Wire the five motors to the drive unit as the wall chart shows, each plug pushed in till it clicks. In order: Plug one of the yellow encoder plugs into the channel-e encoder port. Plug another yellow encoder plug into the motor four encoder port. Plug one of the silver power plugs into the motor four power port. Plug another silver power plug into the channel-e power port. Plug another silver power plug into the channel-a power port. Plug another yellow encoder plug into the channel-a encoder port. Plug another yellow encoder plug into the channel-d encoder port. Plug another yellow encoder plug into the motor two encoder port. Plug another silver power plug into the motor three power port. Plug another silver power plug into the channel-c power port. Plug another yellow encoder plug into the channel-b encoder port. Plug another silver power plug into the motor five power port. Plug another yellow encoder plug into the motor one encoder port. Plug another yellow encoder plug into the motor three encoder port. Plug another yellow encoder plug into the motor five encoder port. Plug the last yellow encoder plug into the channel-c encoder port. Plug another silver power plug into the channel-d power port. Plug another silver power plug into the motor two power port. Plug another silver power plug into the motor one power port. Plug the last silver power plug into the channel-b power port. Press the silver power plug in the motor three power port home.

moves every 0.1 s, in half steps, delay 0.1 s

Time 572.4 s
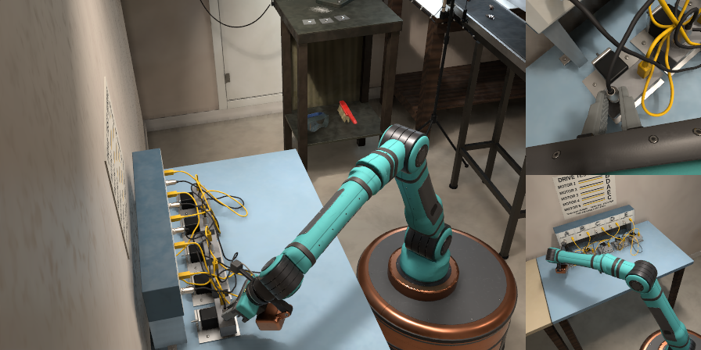C536 R462800514437575519530500596017

R499518503
R499522503
R498524501
R498528501
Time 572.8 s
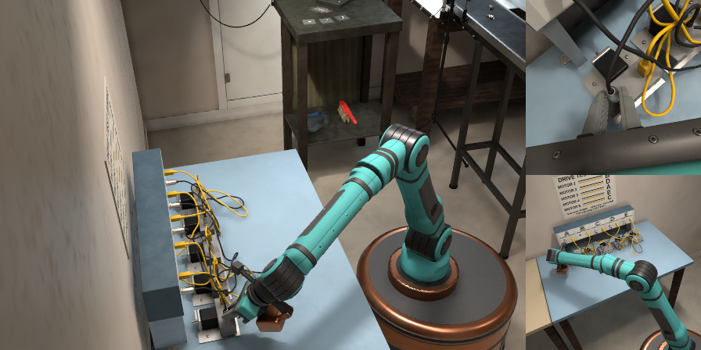C536 R462802514436575519529501596017

R499526503
R499530503
R501498502499500498500
hold
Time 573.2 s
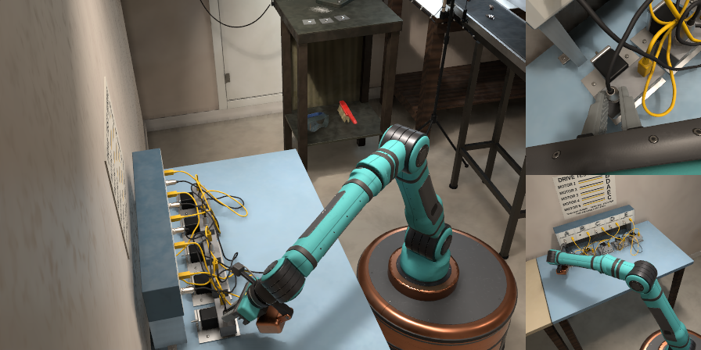C536 R462802514435574519529501596017

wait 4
R501496504500500500500
hold
hold
hold
R503496501500500500515
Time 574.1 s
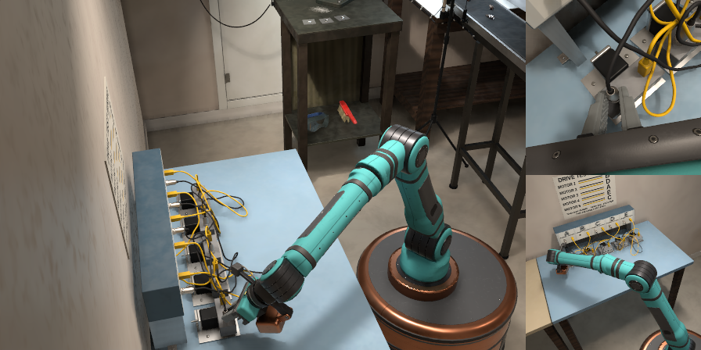C536 R461802514436575520530500596017

hold
hold
hold
R503492503498500501500
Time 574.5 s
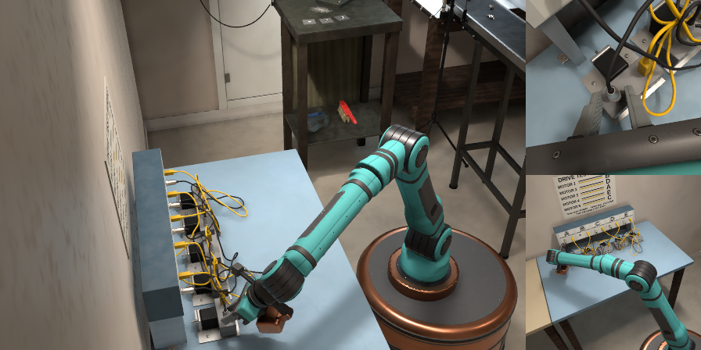C536 R462802514436575520530500596032

R506482500496498499500
R515462500494498500500
R530432501491498499500
R543406512490498495500
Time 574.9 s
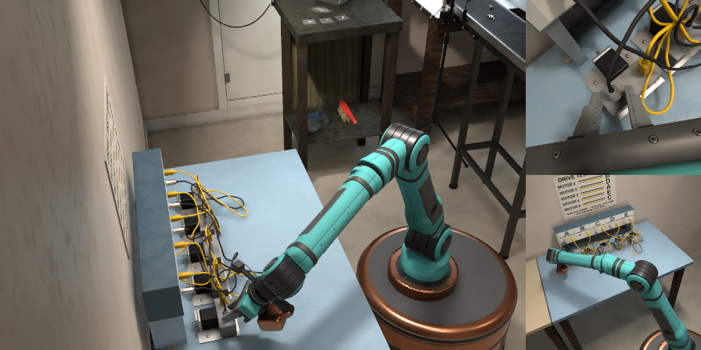C536 R463798514436575517529502596032

R558394539489498484500
R563404571491500469500
R566430603493500454500
R568456622494500443500
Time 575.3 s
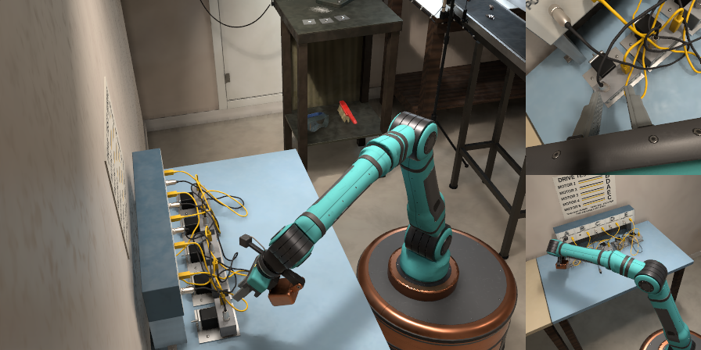C536 R472784520444582513529504596032

R570480629493496435500
R572494629490494432500
R571506625487490429500
R570516621484488430500
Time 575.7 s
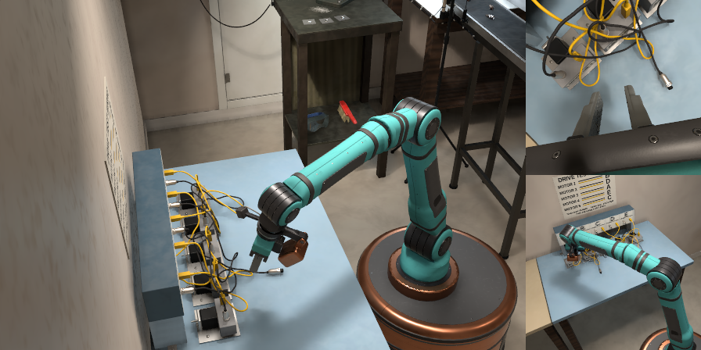C536 R484781543480598507526499597032

R567530617481488429500
R564548608481490431500
R554570594481492433500
R539586580485492438500
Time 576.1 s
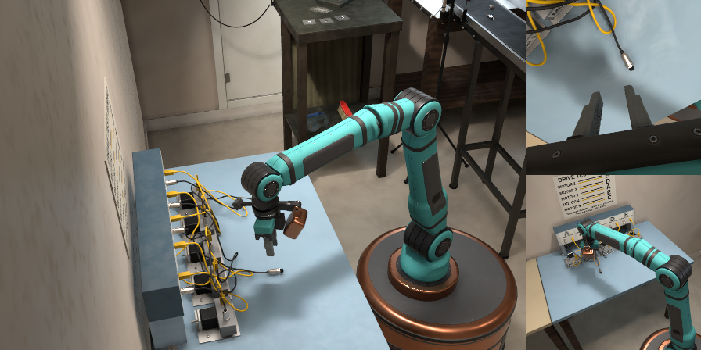C536 R493786559513599497520500598032

R515590556487496447500
R495580536493498461500
R485560517498500476500
R485540507
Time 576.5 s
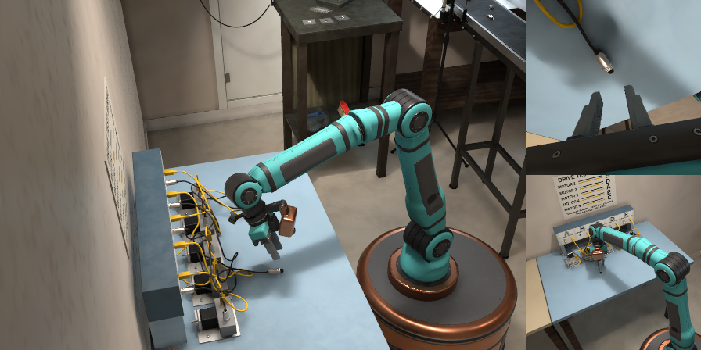C536 R495801568541591491518501598032

R490520502
hold
hold
hold
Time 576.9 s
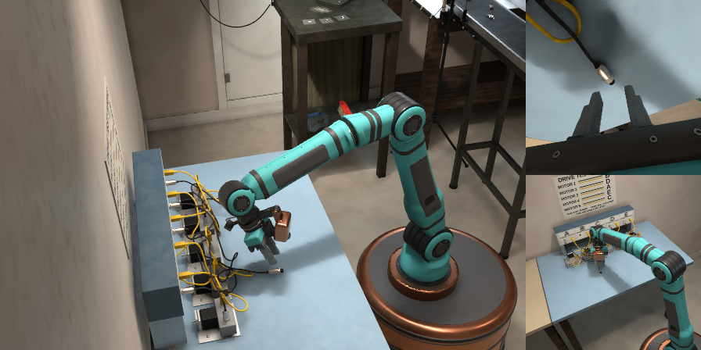C536 R494804568543590492518501598032

R496500501
R492502499
R487504498
R485506497
R485506497
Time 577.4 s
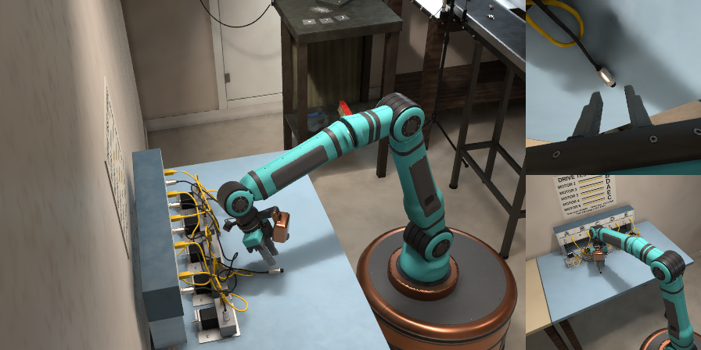C536 R493804567543590492518500598032

R487508496
R489508496
R491510497
R493510497
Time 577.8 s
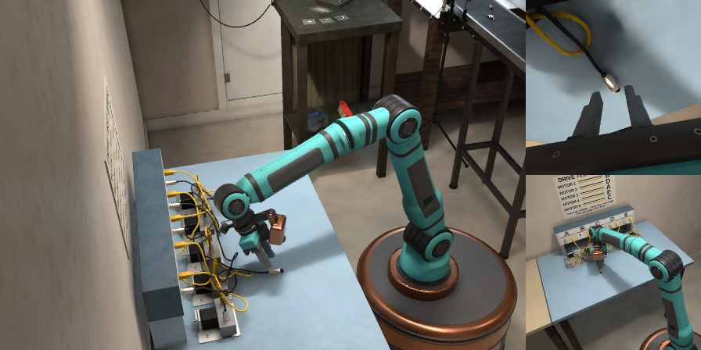C536 R490806567543590492518501598032

R498512498
R508520499
R516530499
R520534498
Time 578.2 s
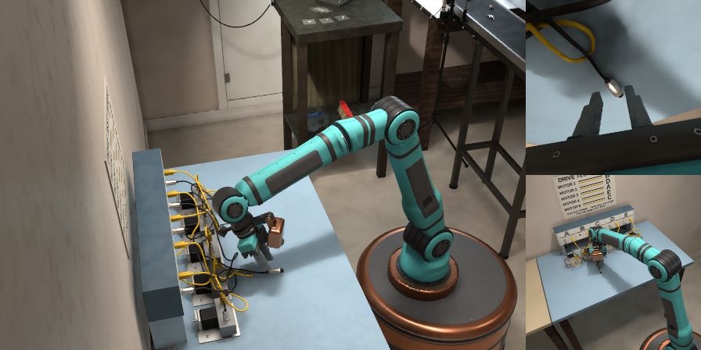C536 R489808566543590492518500598032

R518530499
R512522500
R508512501500500500469
hold
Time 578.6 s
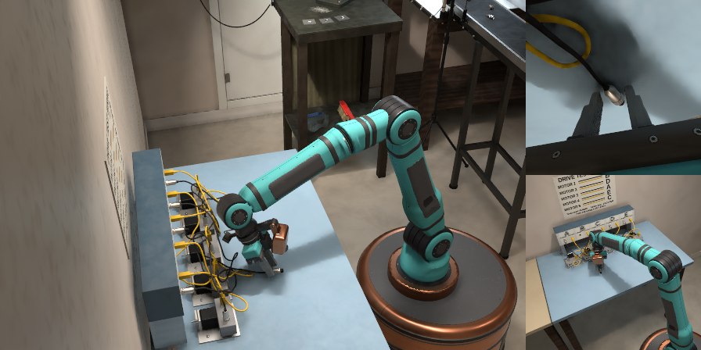C536 R492814565543590492518500598032

hold
hold
hold
hold
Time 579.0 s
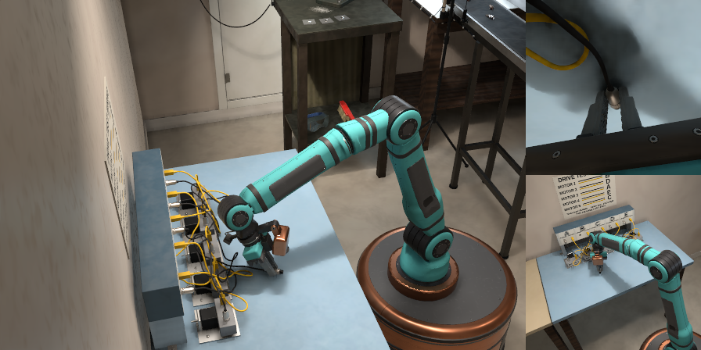C536 R493815565543590492518500598017

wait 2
R504486501498500502500
R506468501497500507500
R509434503494502511500
R511406502495508517500
R508390501502526522500
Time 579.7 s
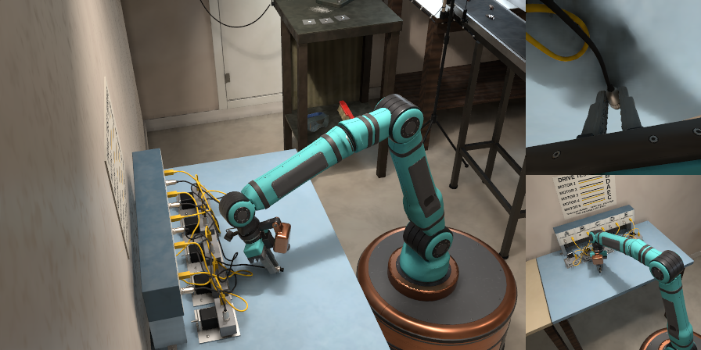C536 R493811565541591491518502598017

R502388500509546525500
R491400496512564526500
R479414492513572523500
R467434487511576522500
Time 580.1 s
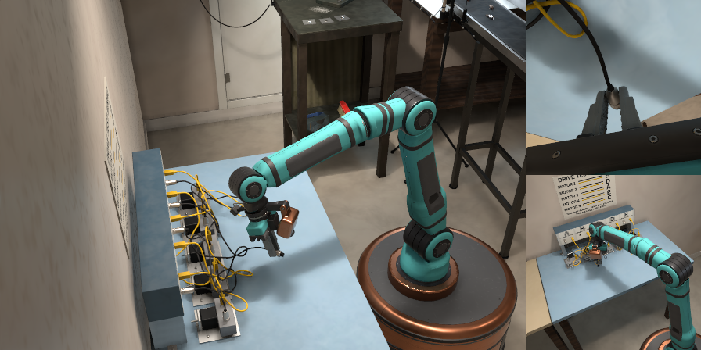C536 R493794565526596487537502593017

R452450482510578519500
R446462481508580516500
R445466481506580516500
R447468481503580514500
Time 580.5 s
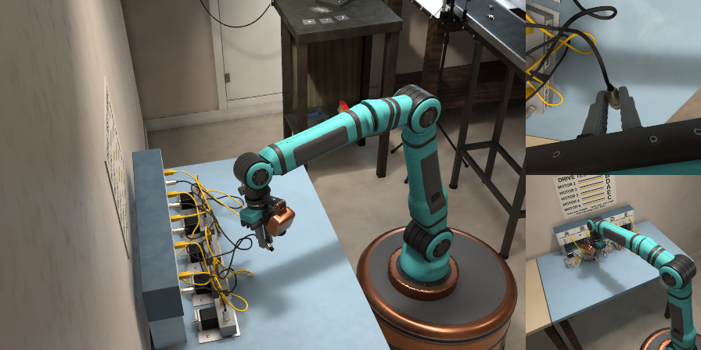C536 R487784562509599486573503568017

R449468482499580514500
R448470482496580514500
R449470482494580515500
R449472482492580514500
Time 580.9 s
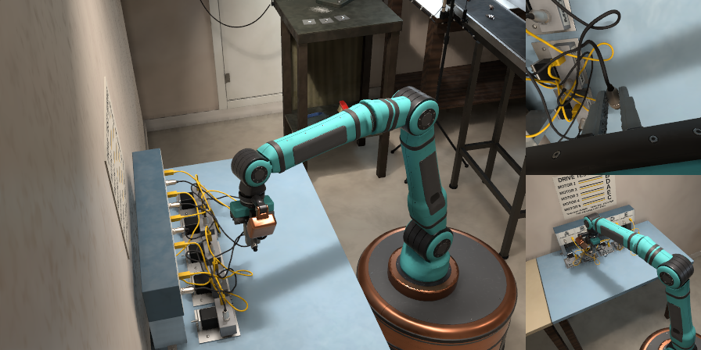C536 R478780559495599486595509529017

R450470483489578514500
R449470483485578513500
R449468482483578513500
R448466482480578513500
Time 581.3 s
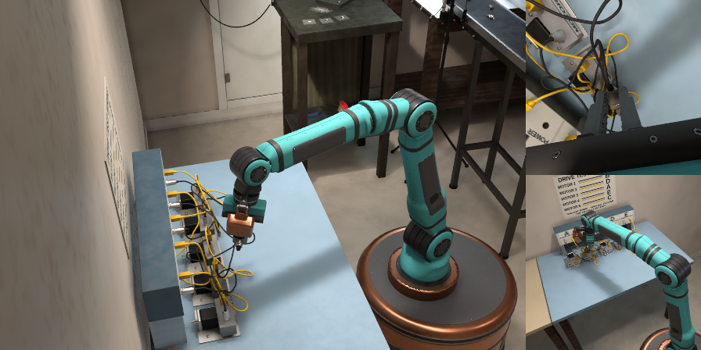C536 R469775556482597486597516484017

R446466480479578512500
R444466480475576513500
R443466479473576513500
R439466477471574514500
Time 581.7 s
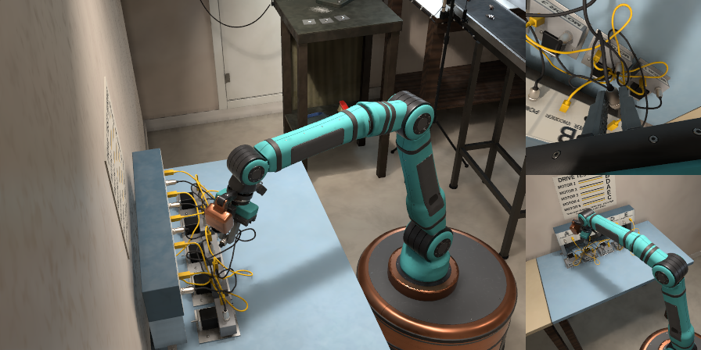C536 R460770552469594486580517442017

R437470476468574513500
R429498475468572509500
R426530478469570506500
R430558482479554500500
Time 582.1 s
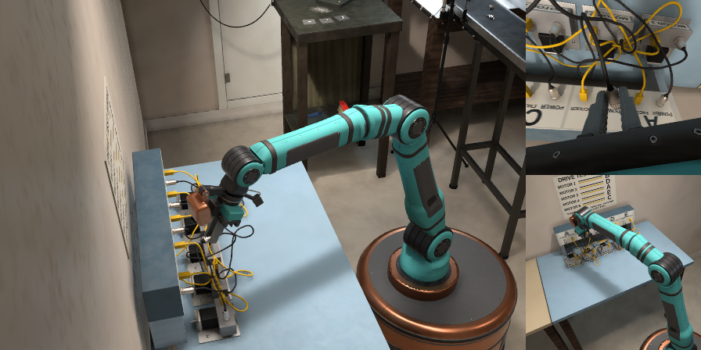C536 R450766548457589486548509413017

R440568488488536497500
R458558493497518497500
R474542497499508498500
R488522499
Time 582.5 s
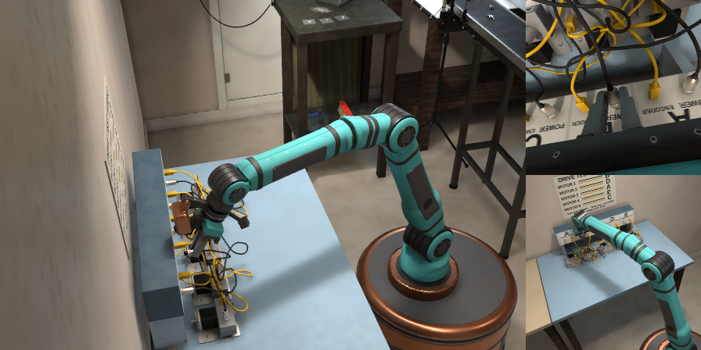C536 R439777546455588489524500403017

hold
hold
hold
hold
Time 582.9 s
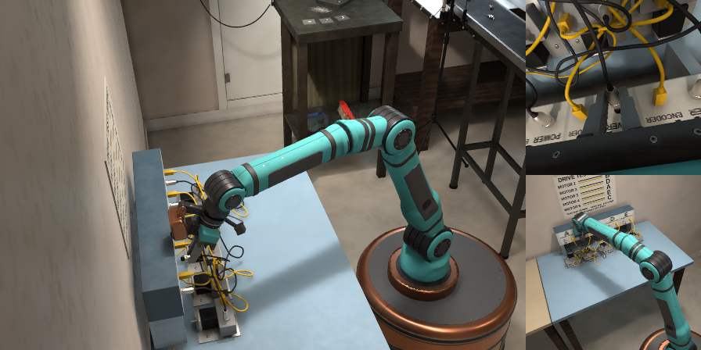C536 R437780545455589489523500403017

hold
hold
hold
hold
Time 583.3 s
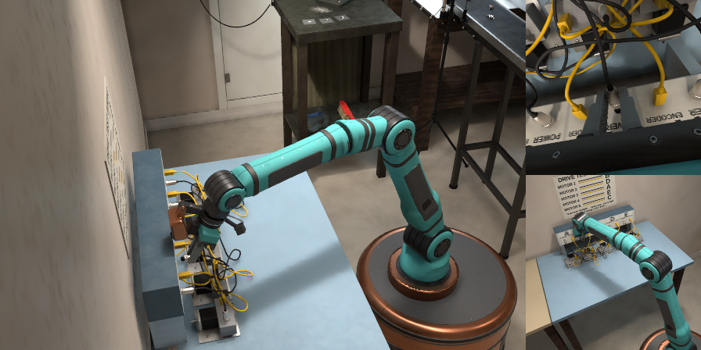C536 R437780545455589489523500403017

hold
hold
hold
hold
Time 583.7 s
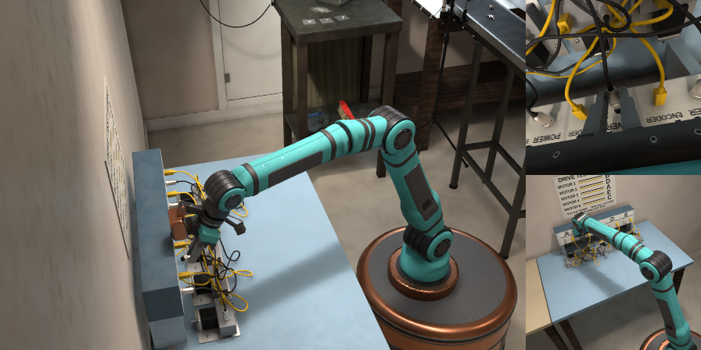C536 R437780545455589489523500403017

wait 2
R498496501500500498500
R494496501500502498500
R488496499
R488498499500502498500
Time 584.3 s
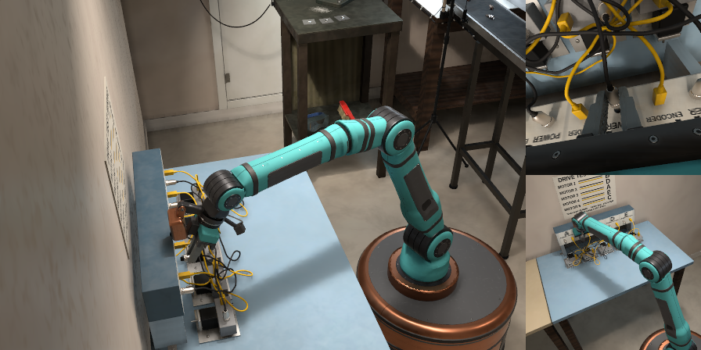C536 R437780545455589489523500403017

R488496499
R488496499
R486496499
R486498499
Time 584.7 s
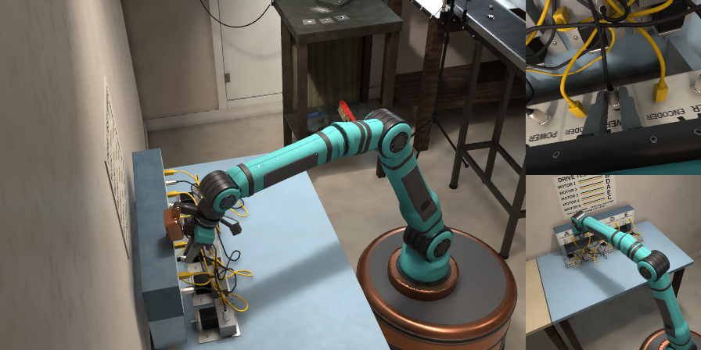C536 R435779544456589490522500402017

R484496498
R484498498
R482498498
R480498498
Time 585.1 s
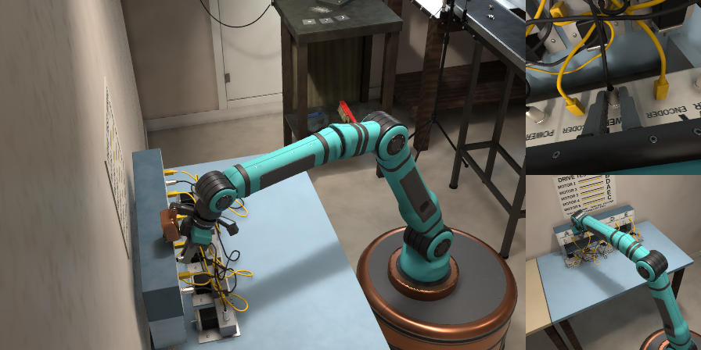C536 R433779544457590491522500402017

R476498497
R478498497
R502498502500500502500
R502498502
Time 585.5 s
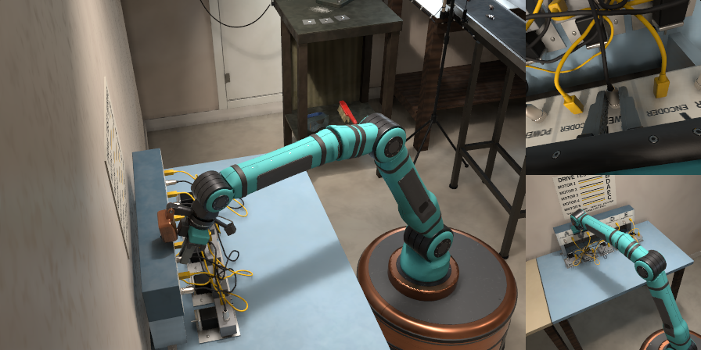C536 R432779544459591491522500402017

R502498502
hold
R499498504500500502500
hold
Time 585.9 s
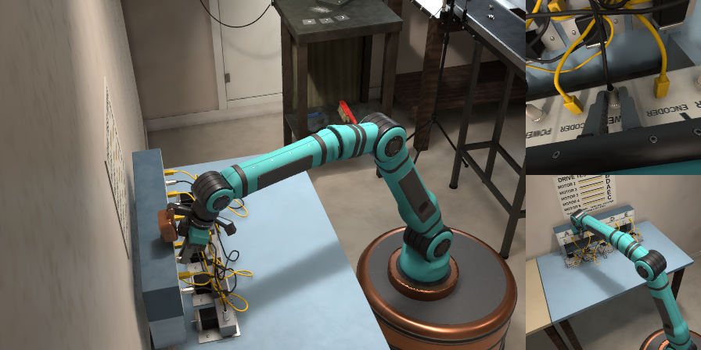C536 R432779544458590491522500403017

R502496502500500500500
hold
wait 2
R502496502500500500515
hold
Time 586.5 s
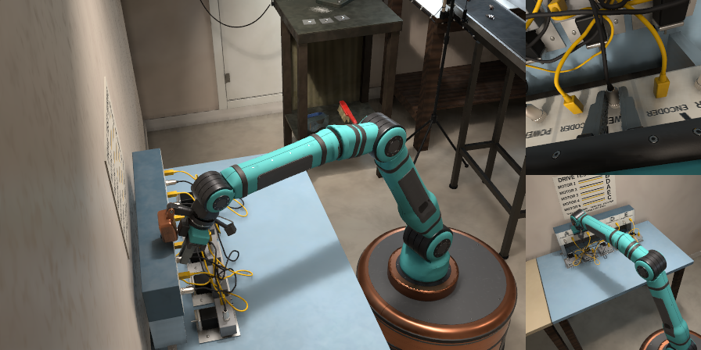C536 R432779544458590491522500402017

hold
hold
hold
R505488503497500503500
R511474507496500507500
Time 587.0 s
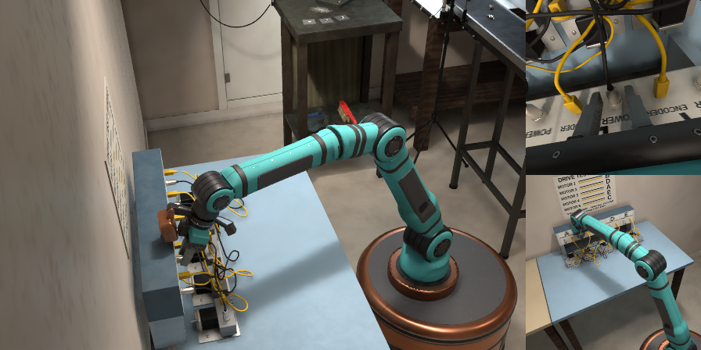C536 R432779544458590491522500403032

R527448514495500511500
R550426526495500513500
R575430548496500516500
R595452571498502516500
